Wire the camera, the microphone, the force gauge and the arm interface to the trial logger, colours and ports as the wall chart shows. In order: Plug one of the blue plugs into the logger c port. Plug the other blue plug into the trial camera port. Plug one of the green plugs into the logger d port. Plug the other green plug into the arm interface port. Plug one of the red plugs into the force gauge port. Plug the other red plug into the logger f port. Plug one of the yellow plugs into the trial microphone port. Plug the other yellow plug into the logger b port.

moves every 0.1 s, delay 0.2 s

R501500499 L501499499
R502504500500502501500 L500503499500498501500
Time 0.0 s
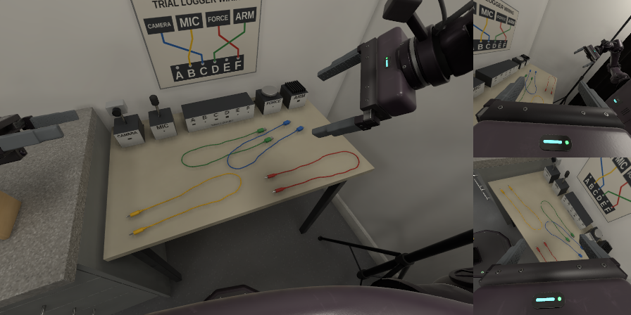C550 R533556329446573542520463591110e623536256 L418562325590507544543461418110e367570214 E491551

R505510502500506503500 L498509499501494503500
R509518504499510505500 L497516499501490506500
R512525506498513507500 L495521499501486508500
R512528508498515508500e493565518 L494524499501484509500
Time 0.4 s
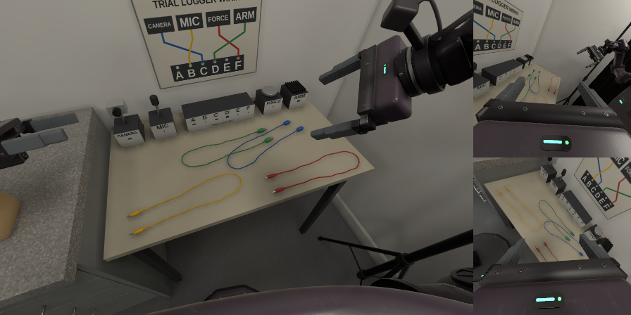C550 R535560331447571546529465589110e624547260 L417566325585511551551464422110e369573211 E491551

R513530508499516508500e493552497 L494525499501484510500
R514531507499517507500e494544486 L493525498500484510500
R514531507499517508500e492541480 L492526498499483509500
R515531508499516508500e491538473 L492527499498483509500
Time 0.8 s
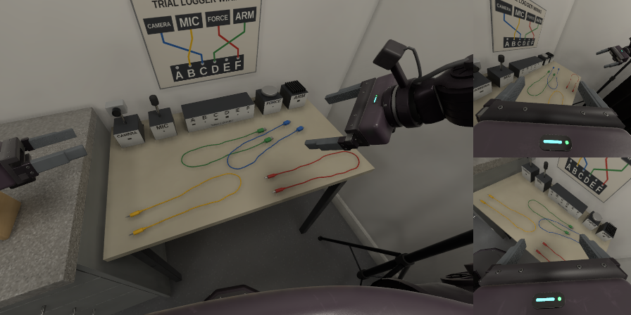C550 R540573335450566556553472580110e620573262 L414577325568521570573474437110e376581201 E491551

R515531508500516509500e482546475 L492527498497484510500
R515530509501516509500e471555480 L492527498497484510500
R514530509500516509500e468550475 L492527498496484509500
R513531508500516509500e474533463 L492527497495484508500
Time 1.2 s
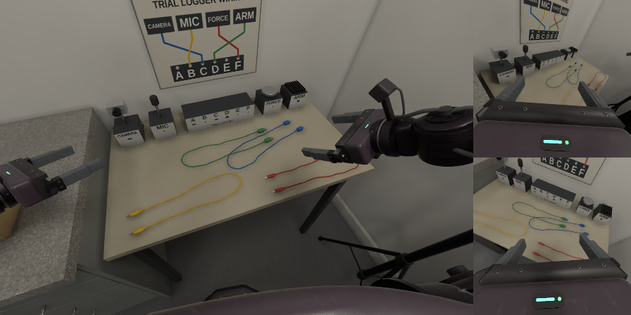C550 R546587339457560568574481564110e612594252 L410589324544532584590484459110e382586193 E491551

R513531507501516509500e477522454 L491528496495484508500
R515530507502515509500e471522456 L491528495495484508500
R515529508502515509500 L491526496494484508500
R512525507501513508500 L493523497494487506500
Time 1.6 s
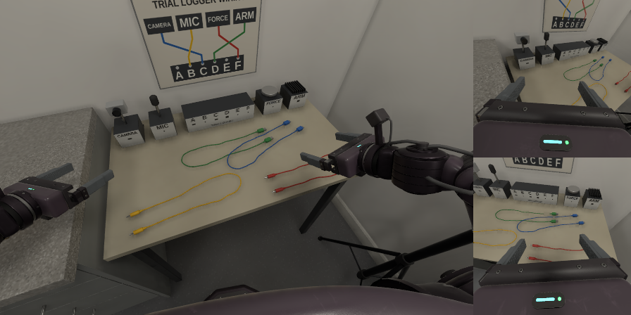C550 R552601343466554577589492545110e599607234 L406602323518542589598494482110e387587188 E491551

R509519505501509506500 L495517497495490504500
R505511502501505503500 L497510497497494502500
L499503498
R501499499501501500500
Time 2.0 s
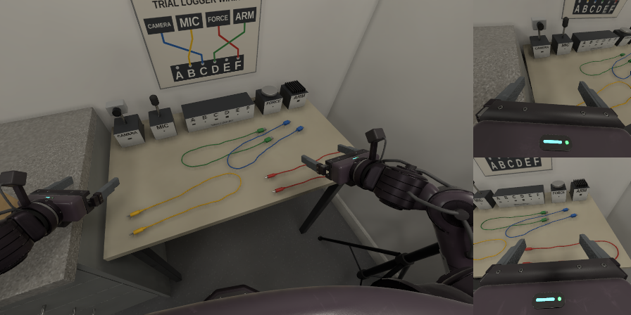C550 R556610345473550582595500531110e588613224 L404610322502550587600500498110e387588188 E491551

hold
hold
hold
hold
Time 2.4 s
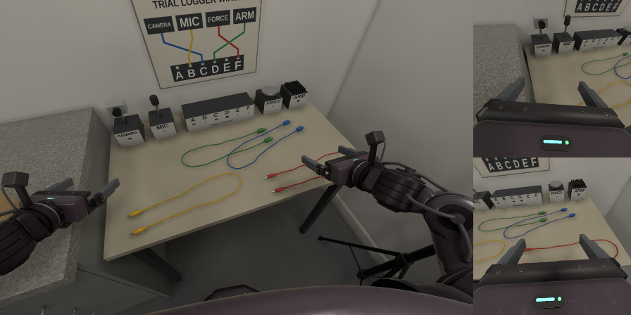C550 R556610345474549583595500530110e587613224 L403610322502550587600500498110e387588188 E491551

hold
R500498499 L501498498
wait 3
B502497499
B509489497
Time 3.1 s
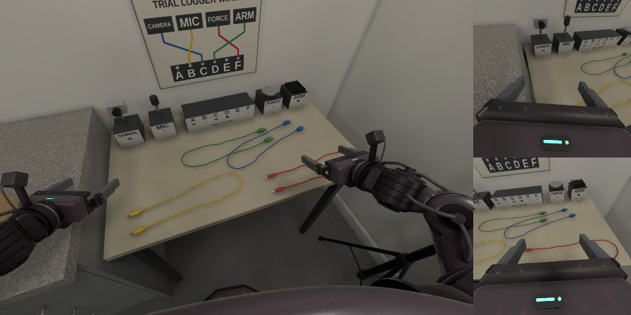C550 R556609345474549583595500530110e587613224 L404609322502550587600500498110e387588188 E491551

B518478494
B526468491
B531460489
B535454488
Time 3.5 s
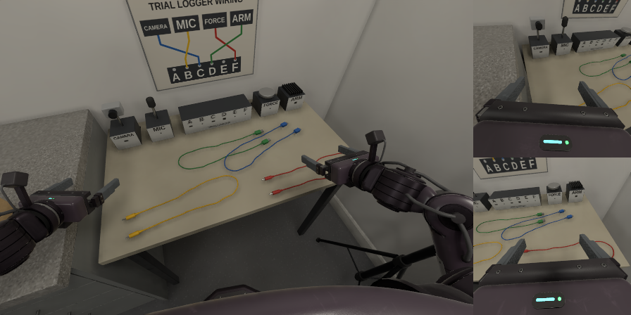C550 R557609346474549583595499530110e590613227 L404610323502549587600499498110e390588192 E491551

B537452487
B536453487
R499499498 B533457488
B529463490
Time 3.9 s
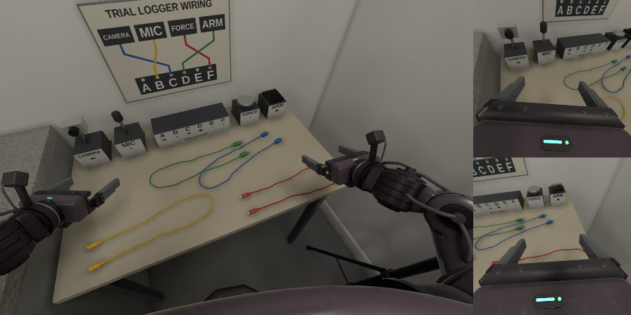C550 R556610345474550583595500530110e589613226 L404609322502550587600500498110e389588191 E491551

B523471492
B515481494
B506492497
hold
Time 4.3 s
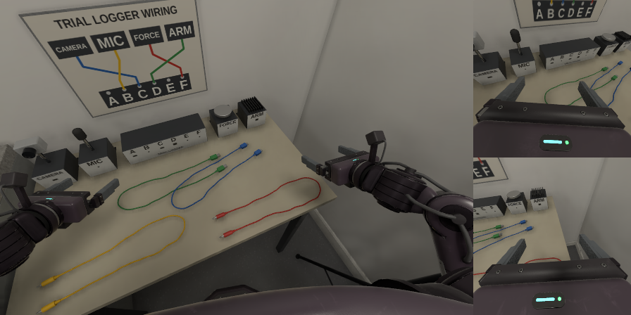C550 R556610345473550583595500531110e586613223 L403609322501550587600500498110e387588187 E491551

hold
hold
hold
hold
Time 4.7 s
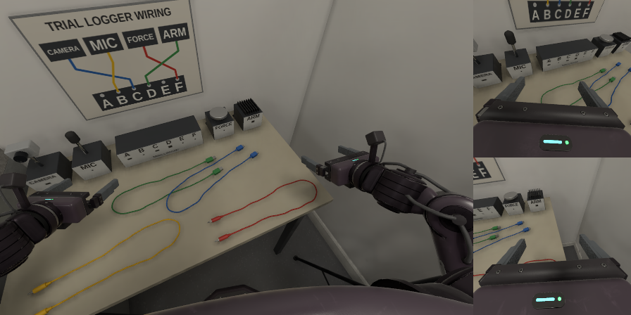C550 R556609345474549583595499530110e587613224 L404609322502550587600500498110e388588188 E491551

hold
hold
hold
hold
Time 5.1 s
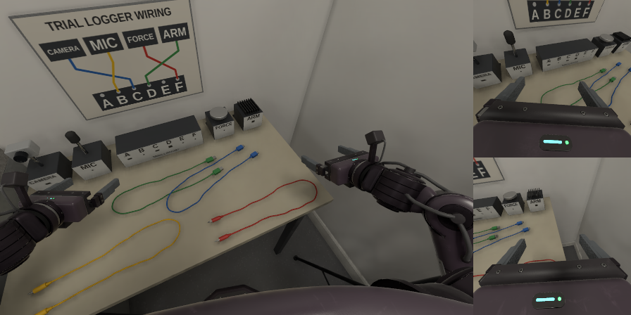C550 R556610345474549583595500530110e587613223 L403609322502550587600500498110e387588188 E491551

L510502506500503500495
L521505513499506500487
L531507520499510500500
L538508524499512500478
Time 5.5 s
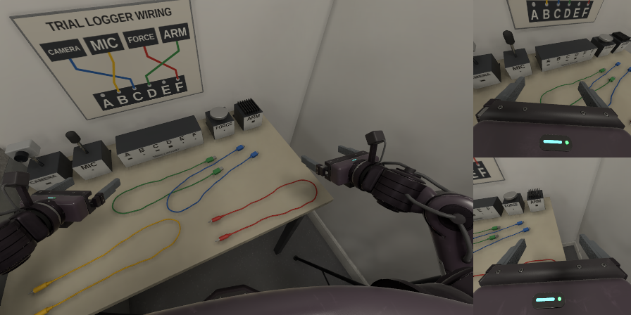C550 R556609345474549583595500530110e587613224 L406610324504550587600500495110e384587193 E491551

L540509525499512500500
L539509523499512500486e481496544
L537509522499512500500e496514541
L537509522500512500500e507527539
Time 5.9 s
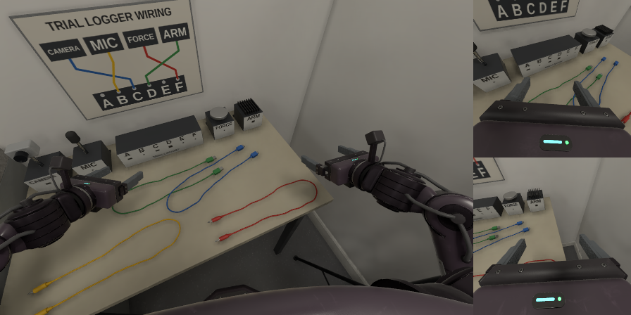C550 R556610345474549583595500530110e587613223 L422614335519552584598500478081e374584211 E491551

L540509524500513500491e514532541
L543510526499514500500e518532544
L545509526499514500491e522528546
L546509526499514500500e524523546
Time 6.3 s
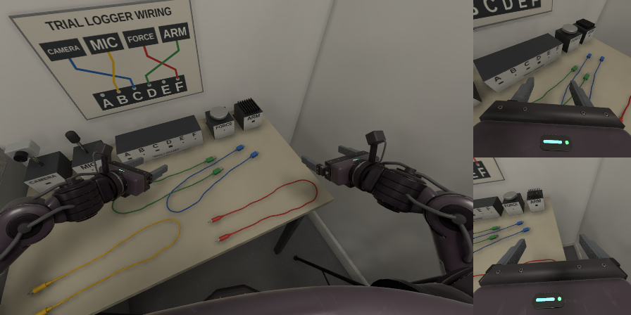C550 R556609345474549583595500530110e587613223 L439619346533553578592500461070e379597229 E491551

L546509526499515500491e525518547
L545510526499515501500e526513547
L544510526499514501491e528509545
L544510526499514500500
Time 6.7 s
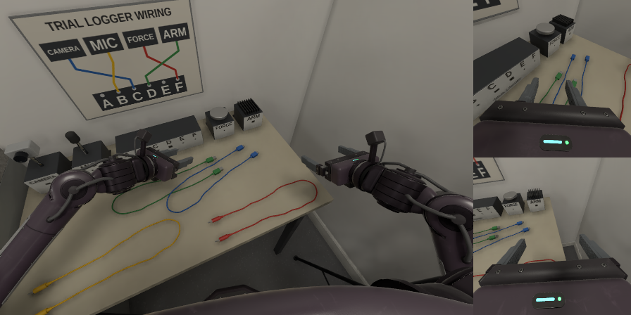C550 R556610345474549583595500530110e587613223 L458624357548554569582500442052e389605249 E491551

L544510525499514500492
L542511524500513501500
L538511523500511501496
L531512519499509500500
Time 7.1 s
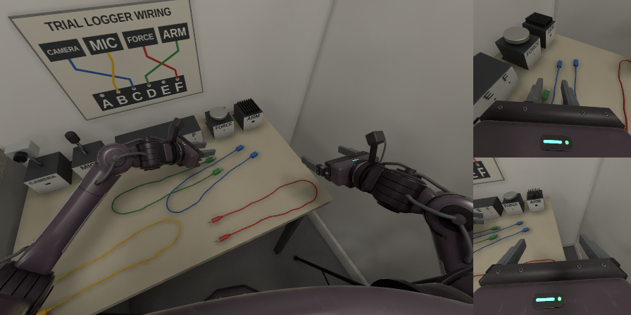C550 R556610345474549583595500530110e586613223 L477629369561556556568500427035e401605267 E491551

L522510512500506500500
L513508506
L505504502
L501502500
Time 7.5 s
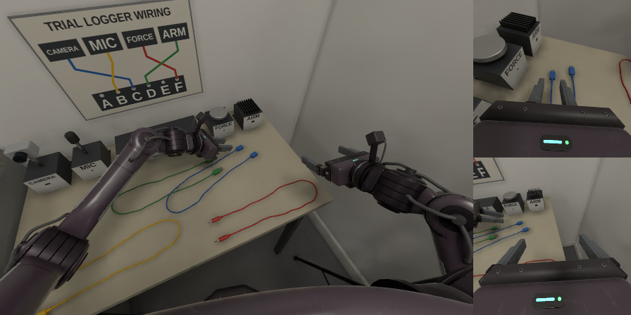C550 R556610344474549583595500530110e586613222 L489634377567557549559500419031e410602276 E491551

L500500500
hold
hold
hold
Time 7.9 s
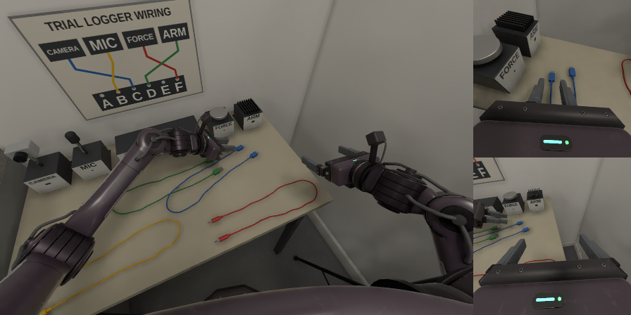C550 R556610345474549583595500530110e586613222 L490635377566557549559500419031e410602277 E491551

hold
hold
L498499499
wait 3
L506505503
L512511508
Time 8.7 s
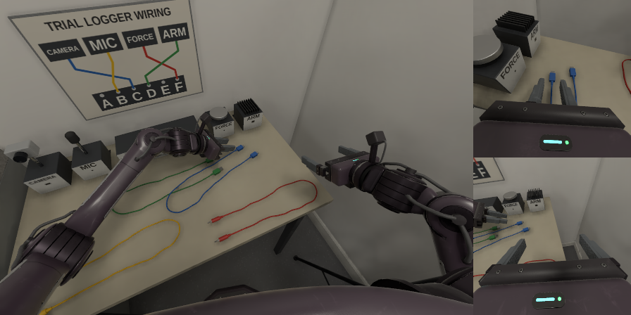C550 R556610345474549583595500530110e586613222 L490635377566557549559500419031e410602277 E491551

L517515510
L516517511
L512516508
L507512505500499500500
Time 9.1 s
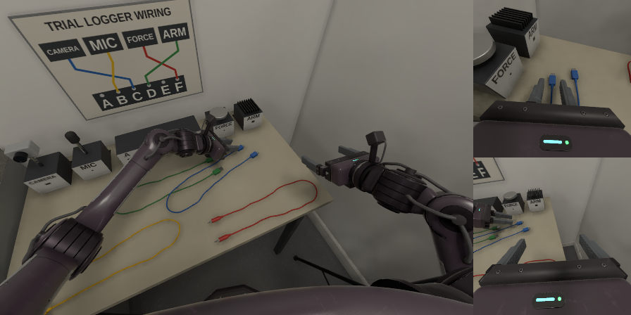C550 R556610345474549583595500530110e586613222 L496641381567557548559500419031e417602280 E491551

L503506502
hold
hold
L499499498500500500469
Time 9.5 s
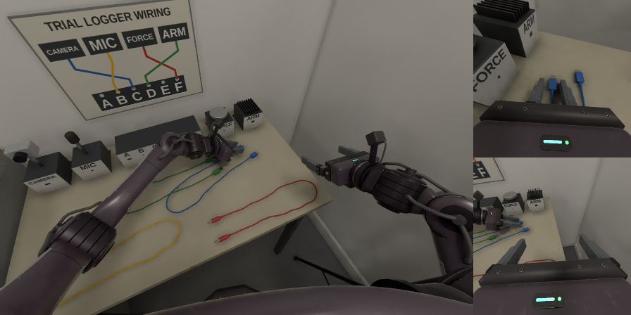C550 R556610344474549583595500530110e586613222 L498646384566557549560500420031e420602282 E491551

hold
hold
hold
hold
hold
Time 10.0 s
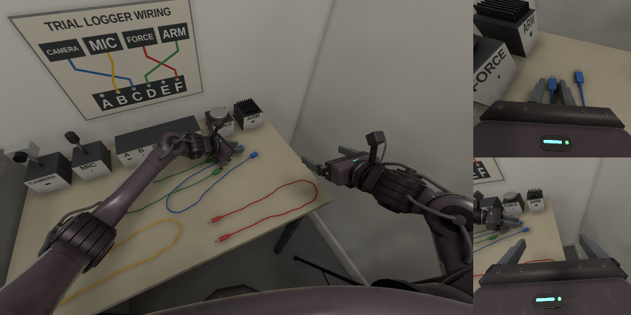C550 R556610345474549583595500530110e586613222 L498646383566557549560500420017e420602282 E491551

hold
hold
L500487499e502500501
L498474499500499500500
L491465496500495500500
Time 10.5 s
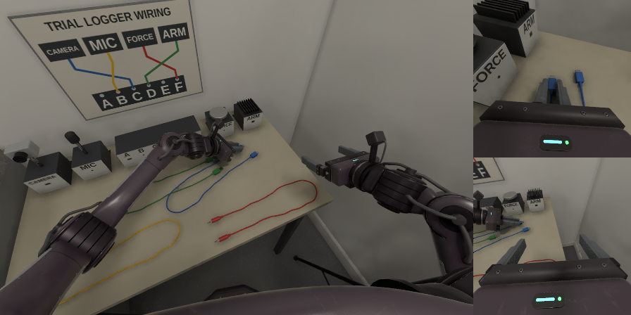C550 R556610344474549583595500530110e586613222 L498644383566557549560500420016e420602281 E491551

L482463492500490500500
L474476489500486500500
L469491488500483500500
L467499487500481499500e484516471
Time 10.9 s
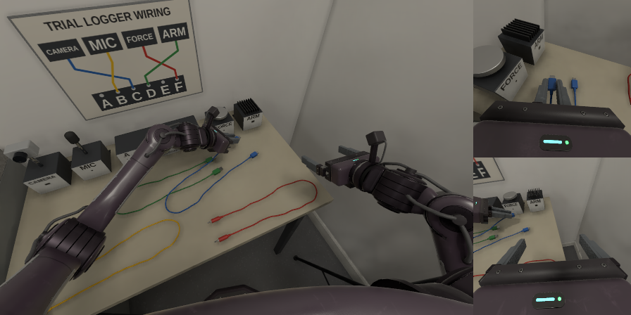C550 R556610345474549583595500530110e586613222 L492630381558557558570500429016e413604277 E491551

L467500487500481499500e486514471
L467501486500481500500e486510473
L467500487501481501500e487507475
L467500486500481500500e488506476
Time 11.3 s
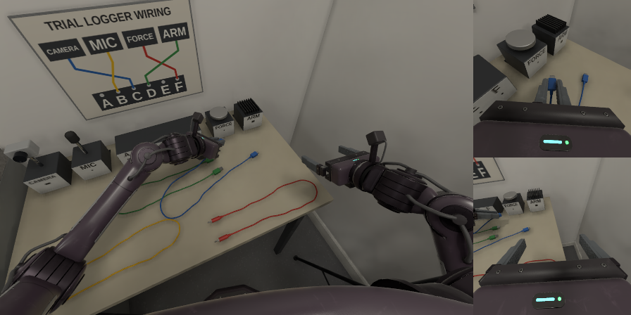C550 R556609345474549583595500530110e586613223 L477630376540557572587499451016e405609264 E491551

L467500486500481500500e488503478
L466500486500481500500e487501481
L466501485500482500500e487499483
L467501485500482500500
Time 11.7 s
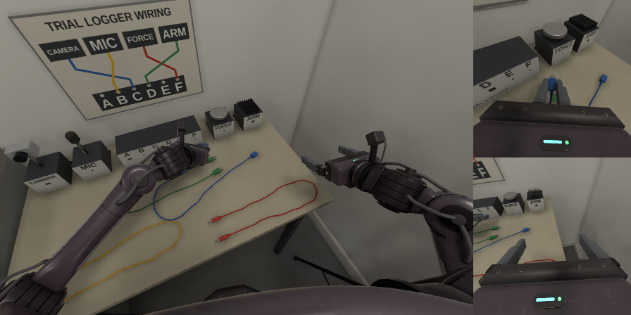C550 R556610345474549583595500530110e586613223 L463630370518557580598499478016e400611254 E491551

L467500485500481501500
L467500485500481501500
L467500484501481500500
L467500484500481500500
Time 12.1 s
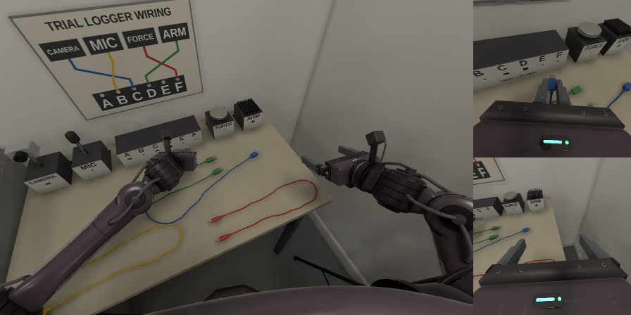C550 R556610345474549583595500530110e586613223 L448631364495557582600500506016e393608250 E491551

L466500486500481500500
L467505492500483500500
L469510500500486501500
L477512512500492501500e506504505
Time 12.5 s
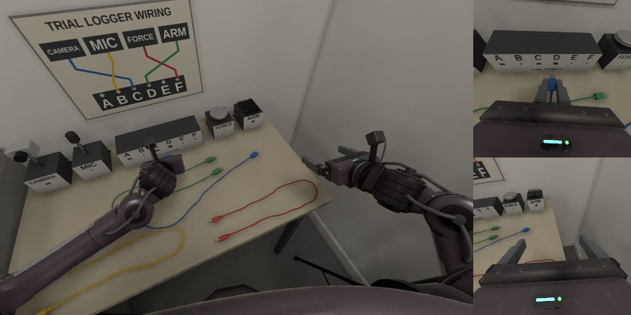C550 R556610345474549583595500530110e587613223 L433632358473557577594499533016e386601252 E491551

L485512520500497500500
L492508517
L495502511
L498499505
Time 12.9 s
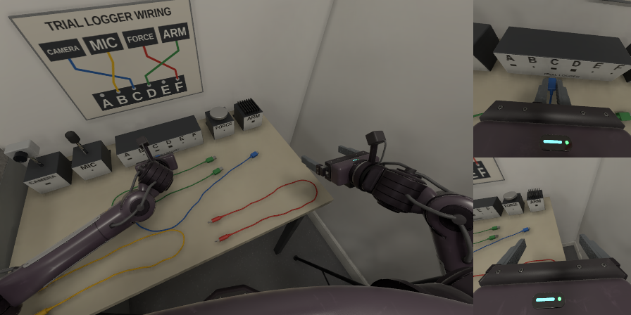C550 R556610345474549583595500530110e587613223 L426637365467557575591500541016e389603253 E491551

L499498502
hold
hold
hold
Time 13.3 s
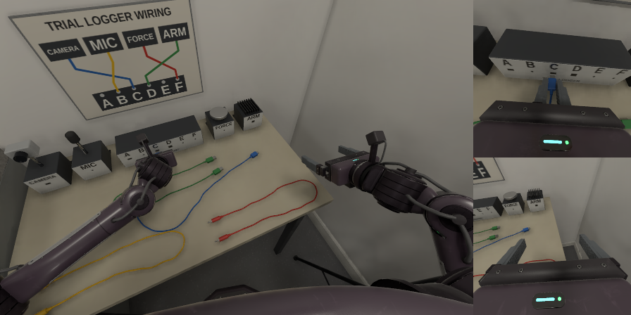C550 R556610345474549583595500530110e587613223 L425637367467557575592500540016e390604253 E491551

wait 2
L499500501
L499500503
L499499504
L498499505
L497499506
